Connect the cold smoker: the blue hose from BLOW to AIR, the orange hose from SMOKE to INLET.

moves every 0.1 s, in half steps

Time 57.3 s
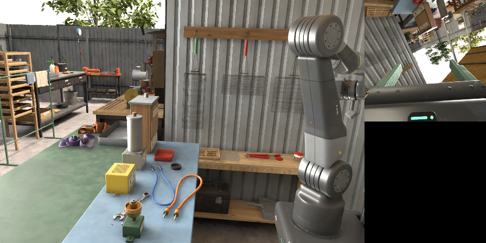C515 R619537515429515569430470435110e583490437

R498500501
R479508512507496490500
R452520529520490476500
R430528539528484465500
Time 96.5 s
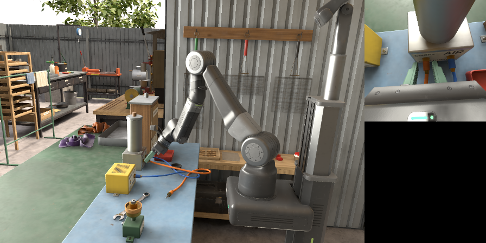C515 R456642586437577506510500600031e519515552

R540434470501486502500
R549436452499470503500
R553450434498458501500
R554462421498450501500
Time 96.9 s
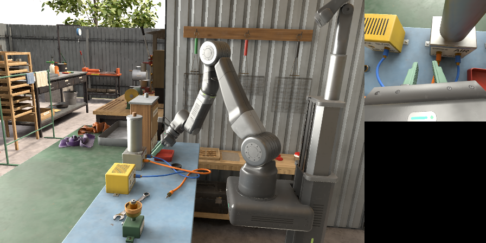C515 R467628575436576491486500599031e533505550

R555474412499446503500
R555486405499446503500
R552496402499446503500
R552504402498446501500
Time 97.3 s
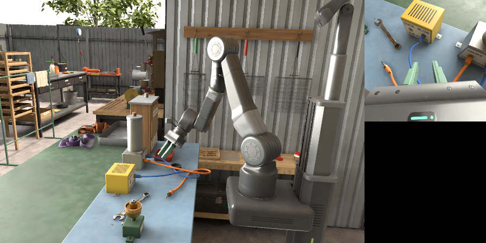C515 R479626555443575467449500586031e541500548

R550512403498446501500
R547518406498446501500
R542524412498446501500
R539528420498448501500
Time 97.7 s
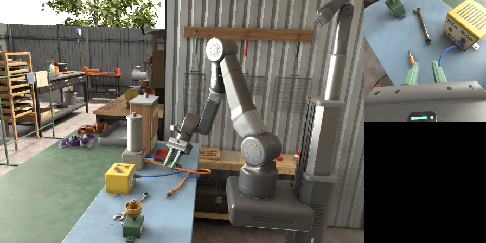C515 R487629538458575449423500564031e539501549

R530536431498454501500
R522544443498462501500
R513540459498476501500
R506520481
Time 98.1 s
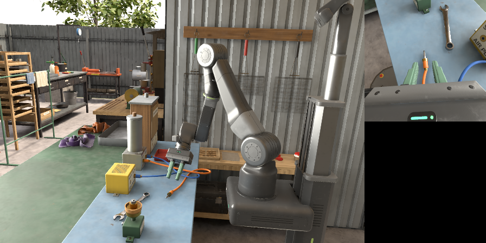C515 R492639526473574438408500540031e531507552

R504504494500498500500
R502498499
hold
R497514492498498501500
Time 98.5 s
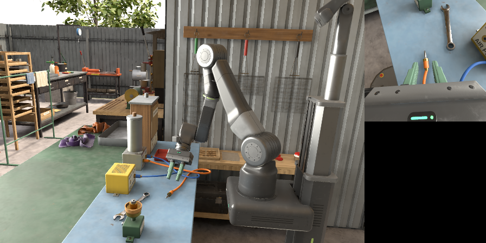C515 R492639525474574438408500540031e530508552

R494542479493496505500
R491556476493496505500
R493550481496498501500
R498536488
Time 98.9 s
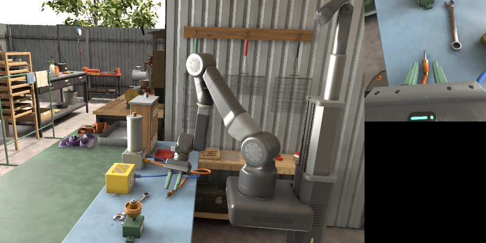C515 R490648522474571435407500537031e520517557

R500526494
R501516496
R501506497
hold
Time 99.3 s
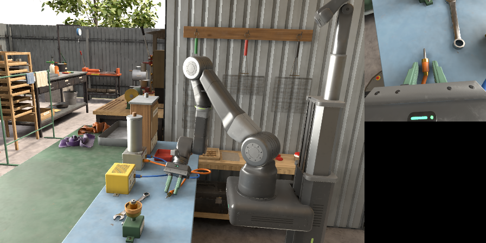C515 R490652521474571435407500538031e516521558

hold
R502500499500500500468
hold
hold
hold
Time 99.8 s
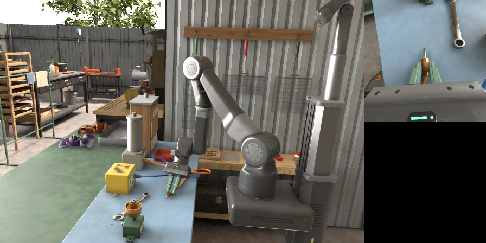C515 R490653521474571435407500538017e516521558

R501498497
hold
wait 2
R492462479499490503500
R485424459497482503500
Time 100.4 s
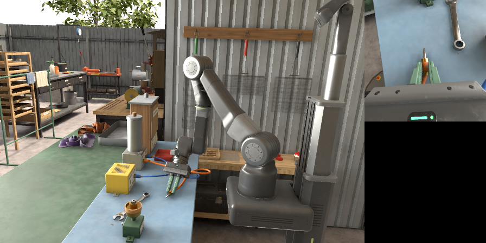C515 R490652521474571434407500537014e517519556

R481404449497478503500
R481400454495480504500
R483396464495484504500
R483392472495486504500
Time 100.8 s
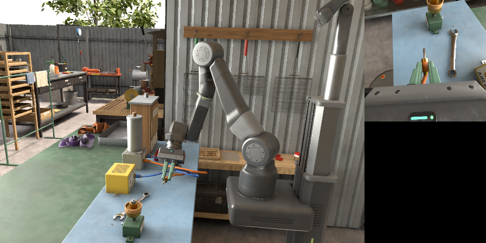C515 R486631511483569430403498522014e527504541

R484390487494492502500
R486392503494498502500
R490394525496506501500
R493400545498514501500
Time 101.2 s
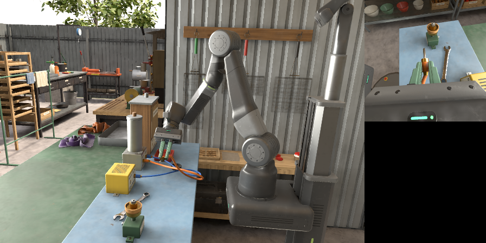C515 R482605511484566427402497520014e542494531

R498414565499522498500
R501430572499526498500
R501458549500518500500
R502486516502506499500
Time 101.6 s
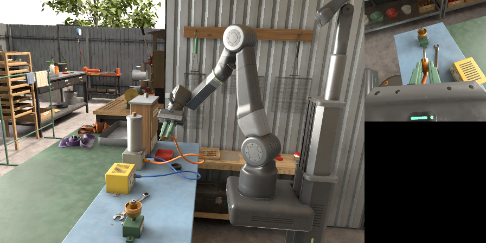C515 R482590524473566430406498535014e553490528

R499500498
hold
hold
hold
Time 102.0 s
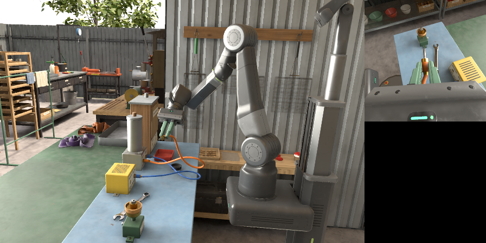C515 R482590524473566430406499535014e554490528

R502502499
hold
hold
hold
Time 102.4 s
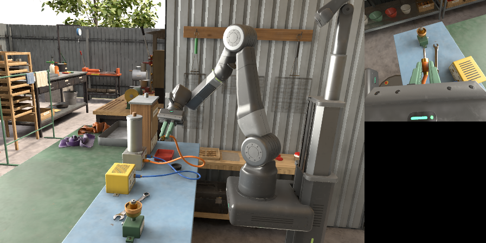C515 R482591524473566430406499535014e553490529

hold
hold
hold
hold
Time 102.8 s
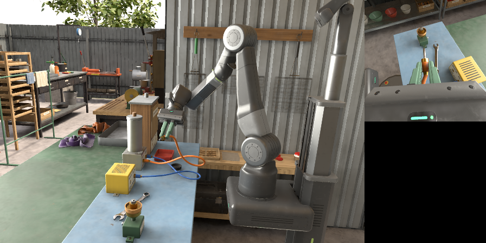C515 R482591524473566430406499535014e553490529

R503482544502514499500
R506464587503530497500
R512462608505536496500
R512472608507536495500
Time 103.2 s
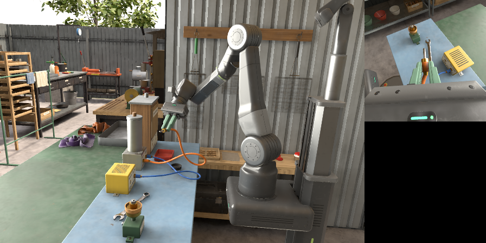C515 R483585539463568437414499550014e558489529

R511480611506536493500
R511486613506536493500
R514492614506536493500
R516496613506536493500
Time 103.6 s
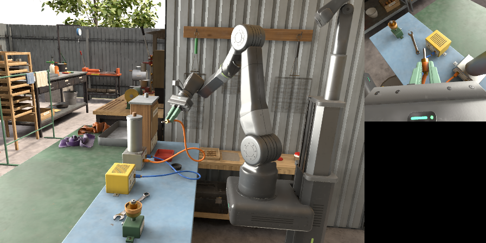C515 R485582561452571449428500569014e562489533

R516502613507536491500
R513506612507534491500
R513510612507534491500
R515514612505532490500
